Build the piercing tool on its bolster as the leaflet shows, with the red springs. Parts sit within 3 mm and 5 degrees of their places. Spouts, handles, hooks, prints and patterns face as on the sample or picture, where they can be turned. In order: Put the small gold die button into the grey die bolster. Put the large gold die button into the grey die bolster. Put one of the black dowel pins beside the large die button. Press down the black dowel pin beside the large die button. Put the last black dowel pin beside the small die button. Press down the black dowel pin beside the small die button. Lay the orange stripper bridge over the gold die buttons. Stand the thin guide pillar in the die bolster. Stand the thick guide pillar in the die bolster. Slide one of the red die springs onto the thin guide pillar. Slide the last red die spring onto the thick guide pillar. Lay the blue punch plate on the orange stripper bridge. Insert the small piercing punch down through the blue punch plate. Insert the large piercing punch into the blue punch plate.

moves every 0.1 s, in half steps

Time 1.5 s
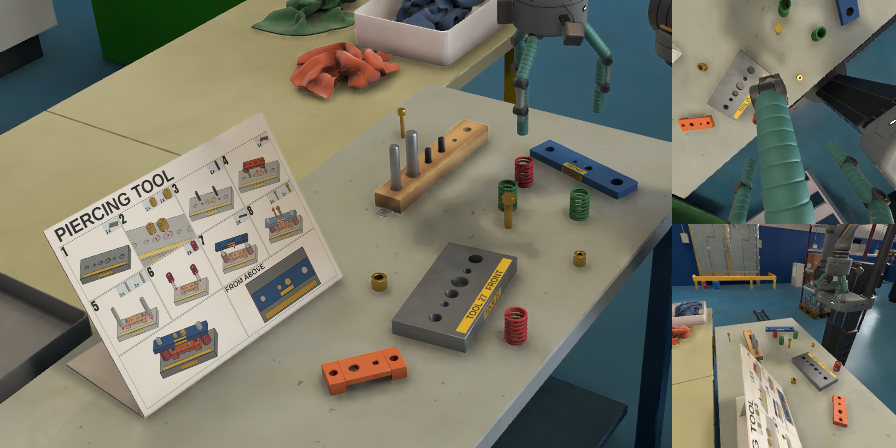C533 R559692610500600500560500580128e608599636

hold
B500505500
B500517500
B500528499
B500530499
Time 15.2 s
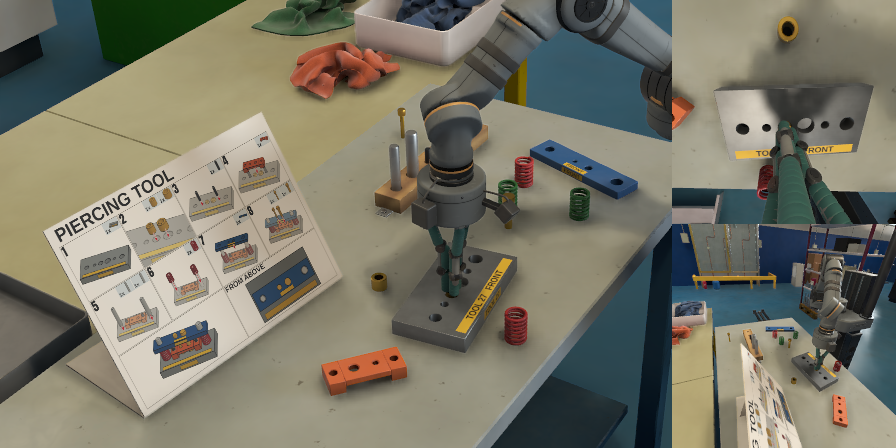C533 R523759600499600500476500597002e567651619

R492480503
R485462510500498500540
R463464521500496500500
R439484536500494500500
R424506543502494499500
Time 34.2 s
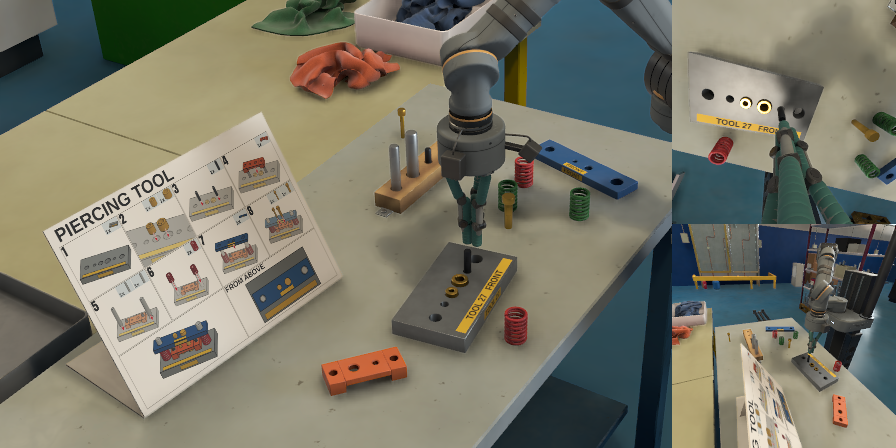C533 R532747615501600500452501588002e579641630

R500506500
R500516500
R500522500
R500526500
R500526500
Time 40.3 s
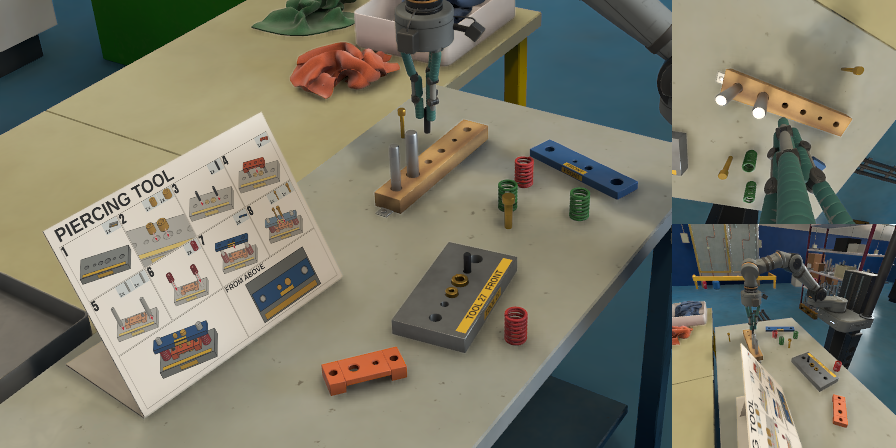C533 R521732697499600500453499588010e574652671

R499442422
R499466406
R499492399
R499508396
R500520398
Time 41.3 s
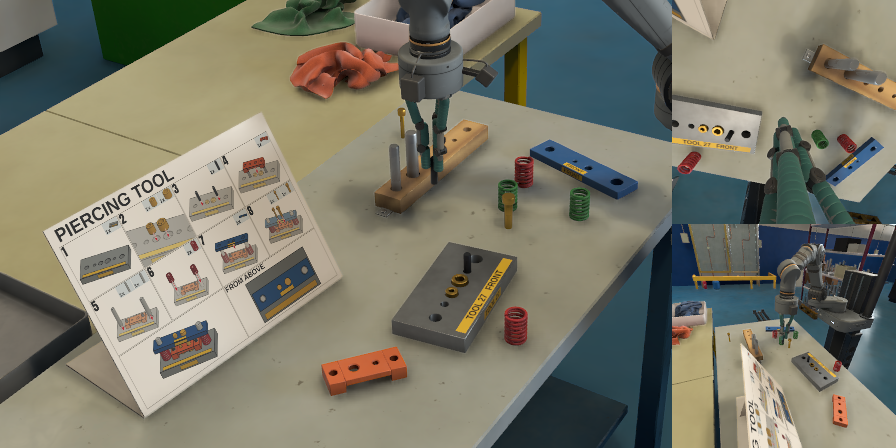C533 R520732646500600501453499588010e577642645

R499524399
R499526399
R499526399
R500526400
R500528400
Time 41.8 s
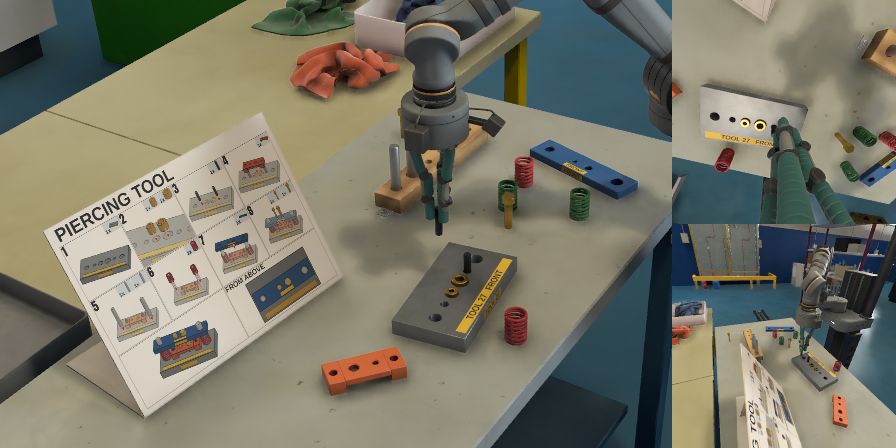C533 R520739619501600500452500588010e573644631

R500530400
R499530406
R499530419
R499528442
R500522464
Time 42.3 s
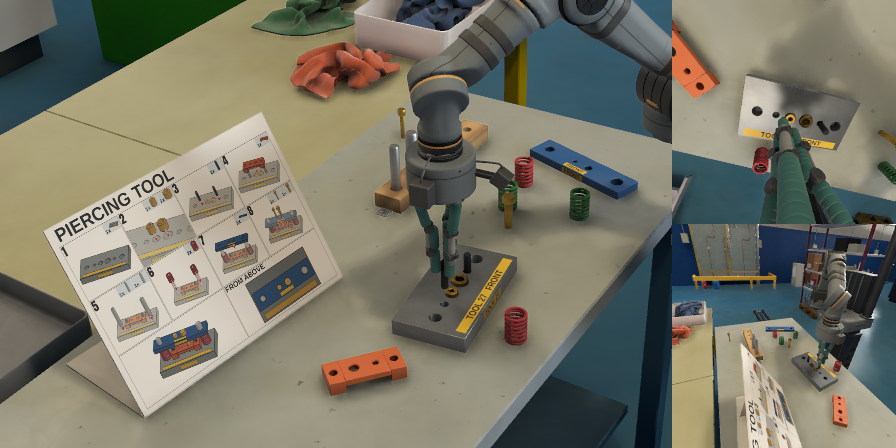C533 R520747596501600501452500588010e568648617

R499512486
hold
hold
hold
R501508502
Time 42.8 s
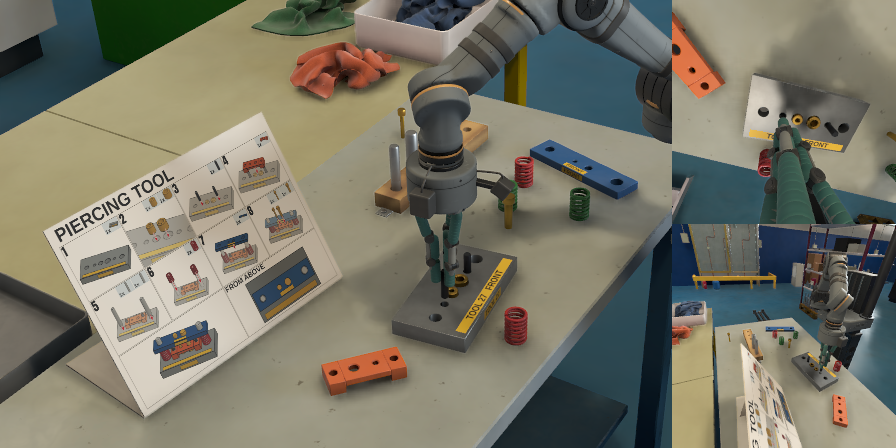C533 R519749594500600500452500588010e567649616

R501516502500500497500
R501520502
R500518500500500500500
R500518500
R503518500
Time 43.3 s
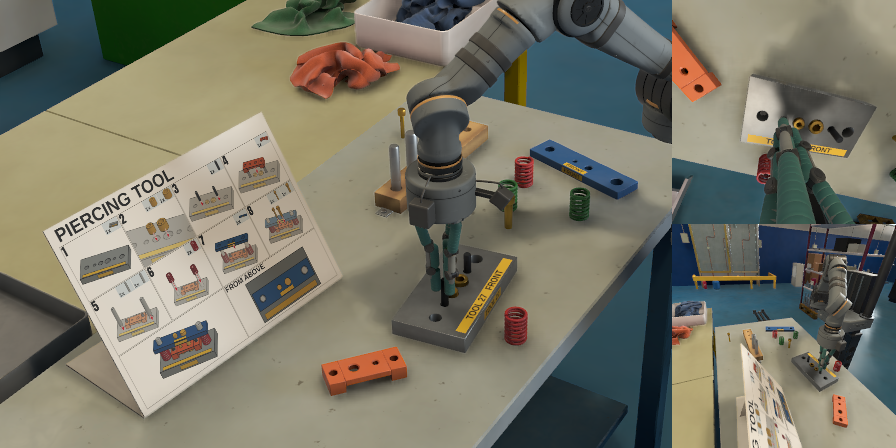C533 R519753594501600500452500588010e566651615

R503514500
hold
R503508500
hold
R503508500502500499516
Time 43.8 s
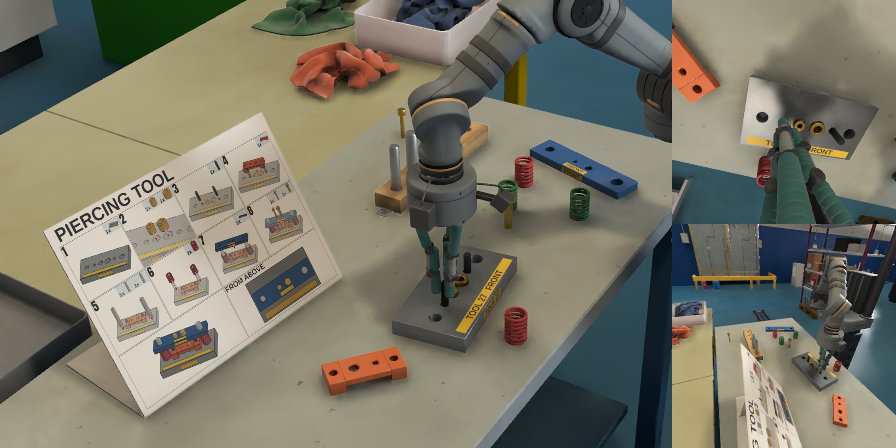C533 R519754594500600500452500588010e566651615

hold
hold
hold
hold
hold
R500498500
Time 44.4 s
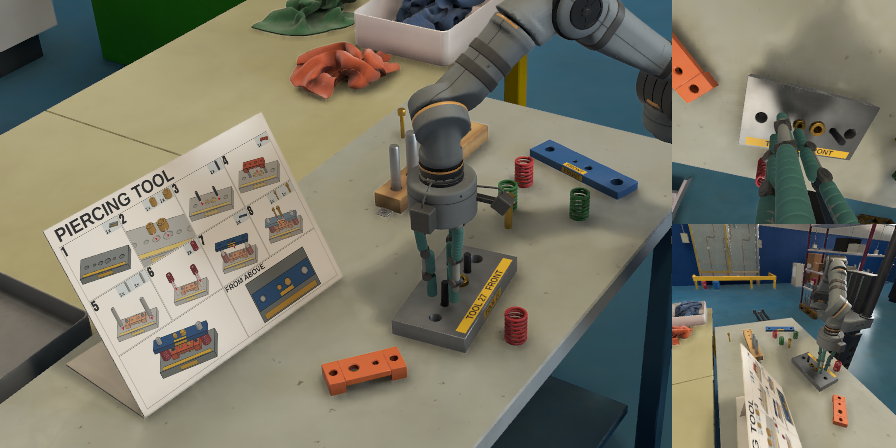C533 R520755594501600500452500588026e565652615

R500488500
R500476500
R500464500
R503462500
R508474501
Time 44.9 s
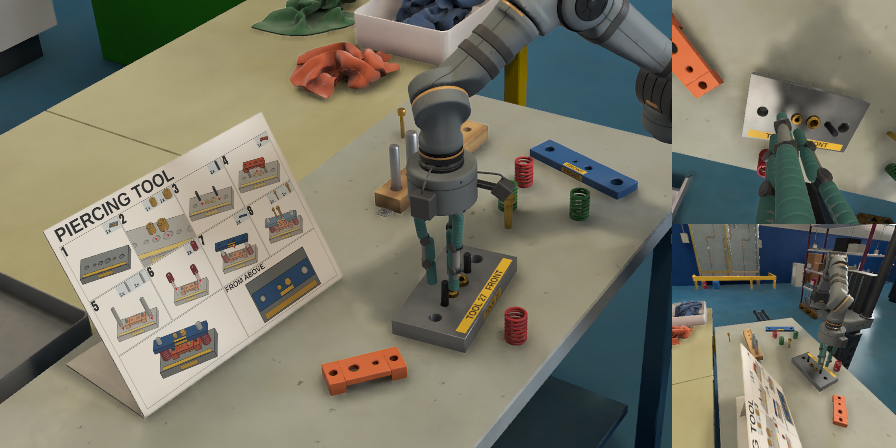C533 R520748594501600500452500588026e568649616

R513488500
R510496500
hold
R500500500
R500500500499500498473
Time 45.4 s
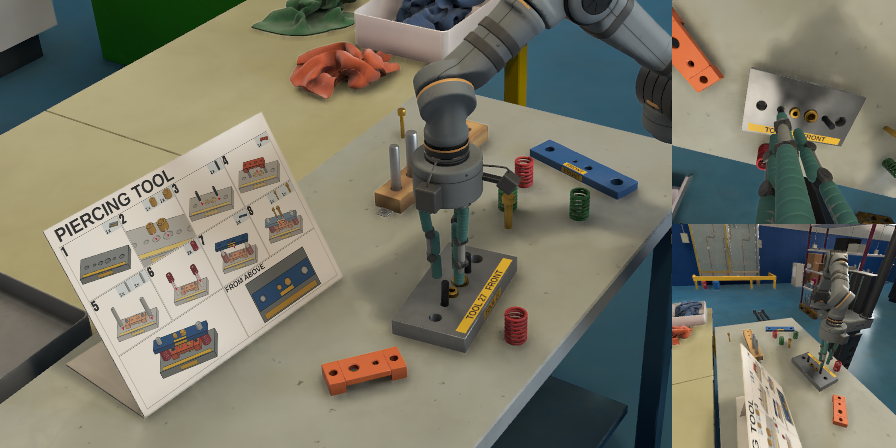C533 R522747594501600500452500588026e569647616

hold
R500500500500500500500
hold
hold
hold
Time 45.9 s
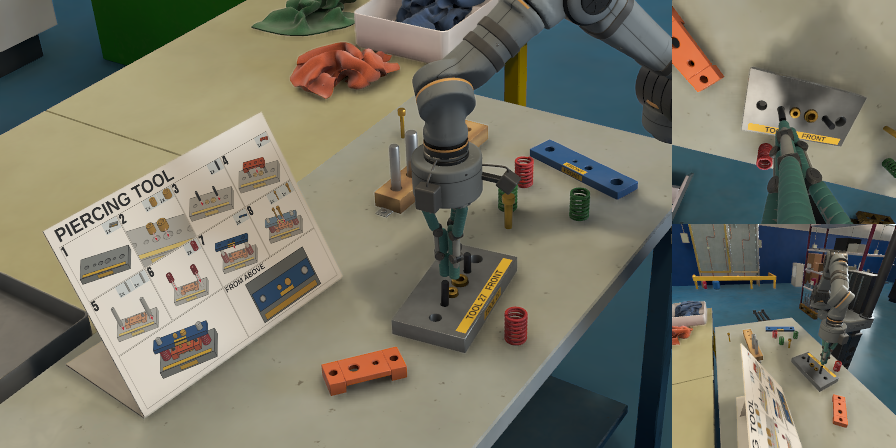C533 R522747594501600500452501588002e569647616

R500502500
R500510500
R500520500
R500526500
R500526500
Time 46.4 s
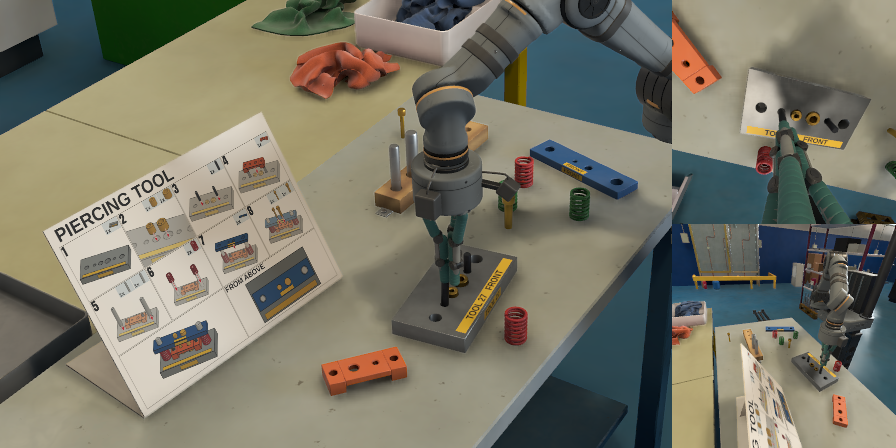C533 R522750594501600500452500588002e568649616

R501524502
R503528500
R501528502
R503530500
hold
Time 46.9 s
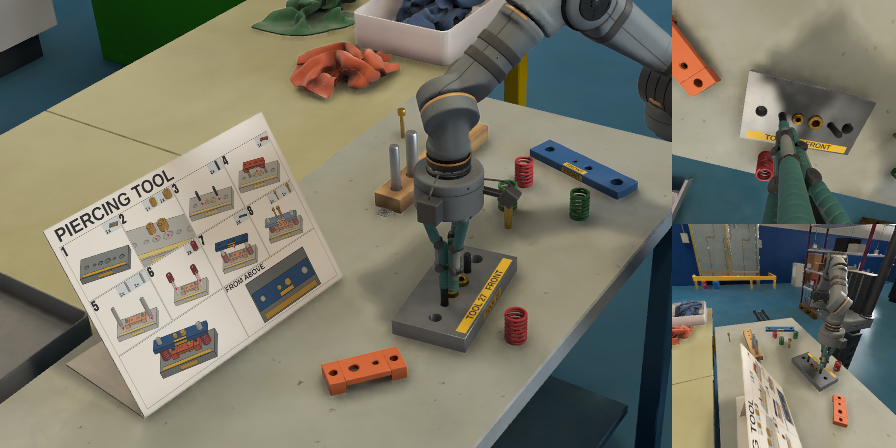C533 R521752594499600500452500588002e568650616

R504530502
hold
hold
R504514502
R503498500
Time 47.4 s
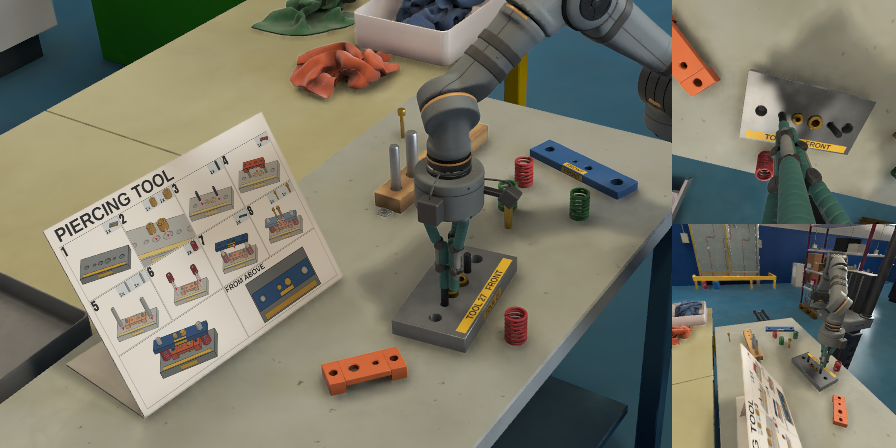C533 R522752594500600500452500588002e568649616

R498478497501496494500
R491460489500492500540
R477468475501480502540
R462490462501470502540
R451510452500464500540
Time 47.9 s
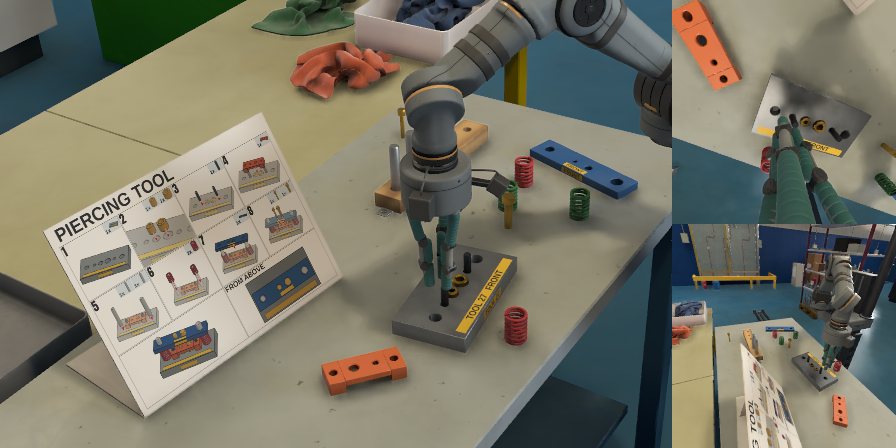C533 R516747588501600500438500578019e565650612

R451516452500464503540
R455516454500464503540
R457516452500464503540
R454518452500462503540
R453520453500462503540
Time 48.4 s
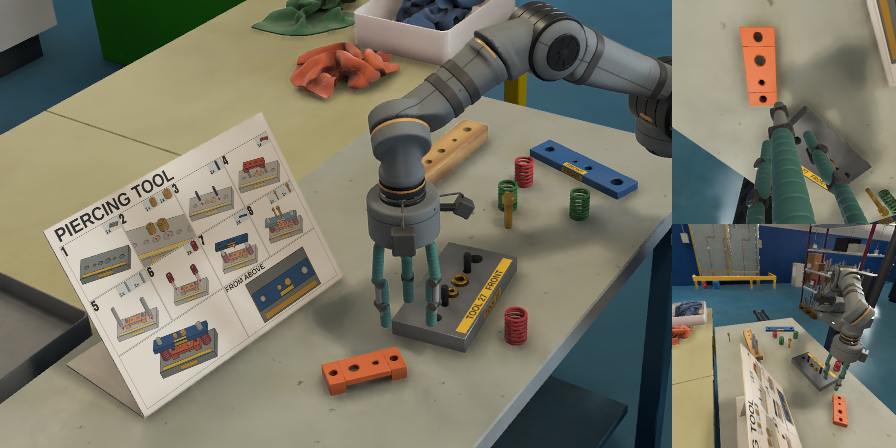C533 R503751575500600500415500552064e555660601

R454518455500464503536
R455518454501464504500
R454520452499468506500
R454520452498472504500
R462516462500484503500
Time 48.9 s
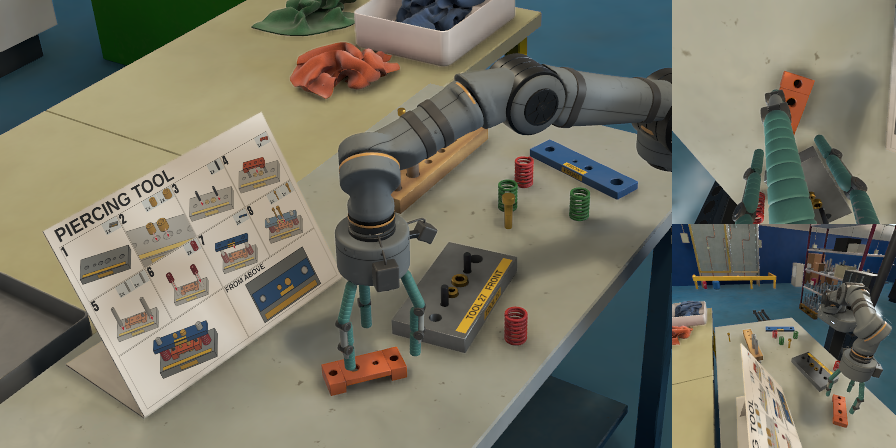C533 R491756563498600499403498525095e547673589

R473510473501494502500
R486504486
hold
hold
hold
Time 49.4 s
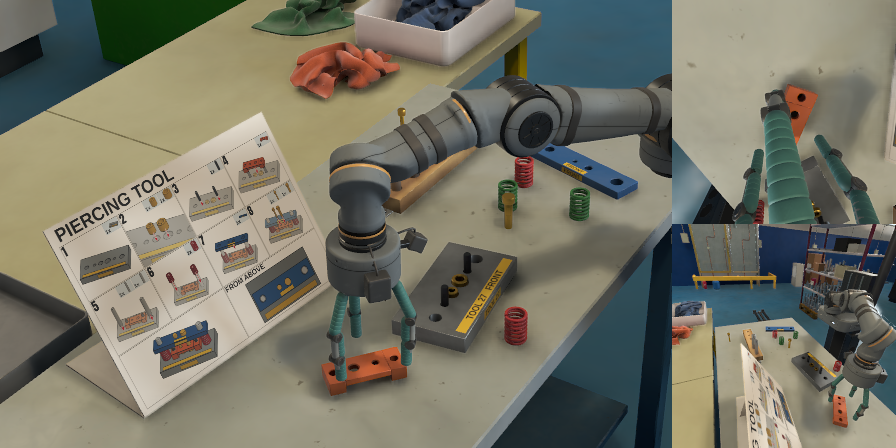C533 R489757561497600500403497524095e545679584

R496516501498502501500
R494532502498504501500
R495538504
R498532501498500501460
R500520497498500501460
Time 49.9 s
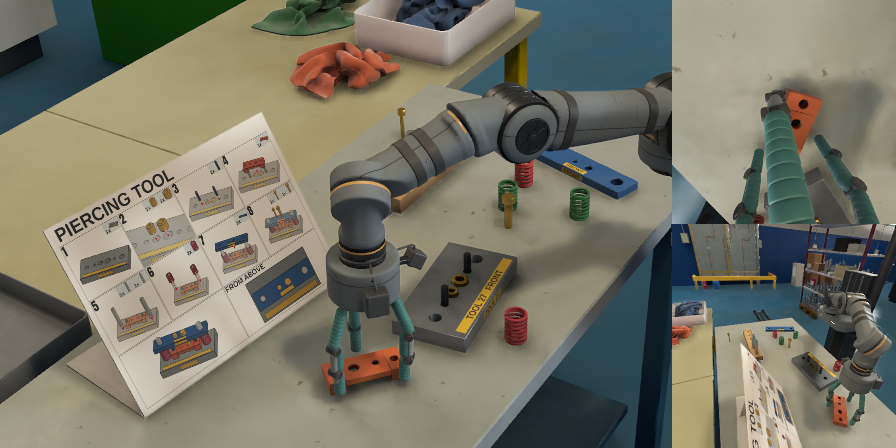C533 R488765561497600499403497526093e544682585

R500508500500500500460
R500502500500500500463
hold
hold
hold
